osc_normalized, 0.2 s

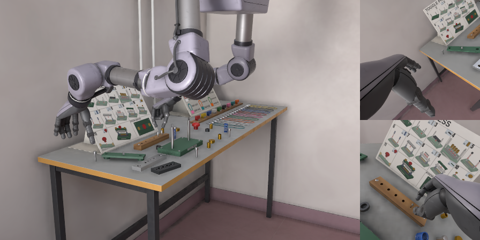R 457 -297 76, -3 17 -98, 98 18 0, 7, tips 15 31 125, 22 63 125, 5 44 74, -11 40 66, -27 38 60. L 351 300 179, -3 -14 -99, -97 26 0, 96, tips 15 12 123, 26 -105 124, 5 -106 125, -16 -106 122, -40 -102 103. Base. Camera -482 1126 496, 49 -84 -23, -86 -50 0

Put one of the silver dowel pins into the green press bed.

[0.027, -0.002, -0.048, 0.000, 0.000, 0.000, 0.85, 0.000, 0.000, 0.000, 0.000, 0.000, 0.000, 0.000, 0.000, 0.000, 0.000, 0.000, 0.000, 0.000, 0.000, 0.000, 0.000, 0.000, 0.000, 0.000, 0.000, 0.000, -1.00, 0.000, 0.000, 0.000, 0.000, 0.000, 0.000, 0.000, 0.000, 0.000, 0.000, 0.000, 0.000, 0.000, 0.000, 0.000, 0.000, 0.000, 0.000]
